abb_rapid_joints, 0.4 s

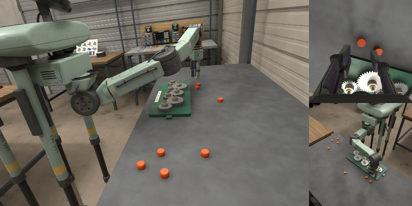R joints -12 106 -84 60 -78 103 -123, 681 432 71, -1 0 -100, 30 -95 0, 42. Torso joints 567. Base. Camera 639 -640 387, -19 89 -41, 98 16 -11
MoveAbsJ [-11.9,106.3,-84.3,60.3,-77.8,103.1,-122.8], vmax, fine, tool0;
g_MoveTo 42.4;
Set_torso [566.7];
Set_base [0.0,0.0,0.0];

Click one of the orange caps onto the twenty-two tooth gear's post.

MoveAbsJ [-11.9,104.8,-85.5,59.5,-79.3,101.2,-124.3], vmax, fine, tool0;
Set_base [0.1,0.0,0.0];
